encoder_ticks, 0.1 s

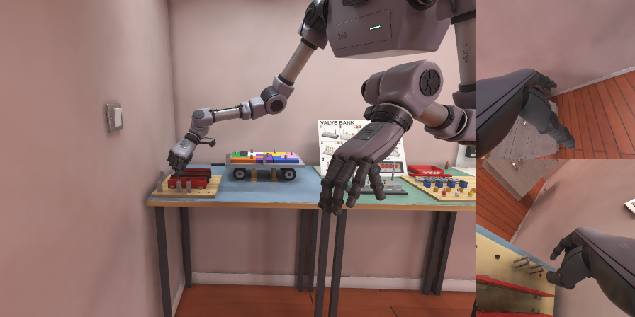R joints 13 28 66 65 -51 -85, 534 -435 80, 31 -14 -94, 61 79 9, 12, tips 15 27 124, 22 65 126, 5 43 74, -11 40 66, -27 38 59. L joints -22 7 134 1 -76 0, 340 301 222, -1 9 -100, -100 4 2, 96, tips 15 12 123, 26 -105 124, 5 -106 125, -16 -106 122, -40 -102 103. Torso joints 649. Base. Camera 702 661 415, -35 -90 -24, -93 36 0
2200,2362,2803,2783,1466,1085,12,15,27,124,22,65,126,5,43,74,-11,40,66,-27,38,59,1795,2123,3575,2056,1185,2051,96,15,12,123,26,-105,124,5,-106,125,-16,-106,122,-40,-102,103,649,0,0,2048

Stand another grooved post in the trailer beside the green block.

2224,2349,2736,2804,1478,1026,12,15,26,124,22,65,126,5,44,73,-11,40,66,-28,37,59,1795,2122,3575,2056,1185,2051,96,15,12,123,26,-105,124,5,-106,125,-16,-106,122,-40,-102,103,649,0,0,2048
